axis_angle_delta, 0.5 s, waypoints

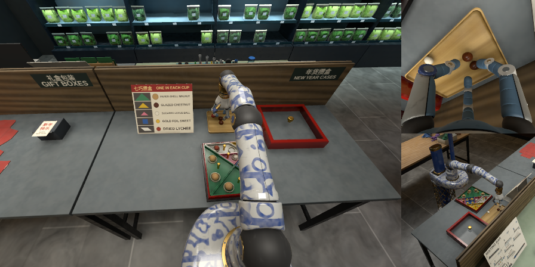R 728 -13 85, 7 -1 -100, 92 38 6, 37, tips 0 -26 146, 23 13 147, -23 13 146. Base. Camera 18 147 751, 65 -3 -76, -5 -100 0

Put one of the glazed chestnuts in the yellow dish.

position: 0.3 -0.1 -3.1; rotation: -0.50 -0.21 -0.84 7.6; gripper: 3.2; thumb: 0.0 0.1 0.0; index: -0.1 -0.1 0.0; middle: 0.1 0.0 -0.1
base: 0.0 0.0 0.0
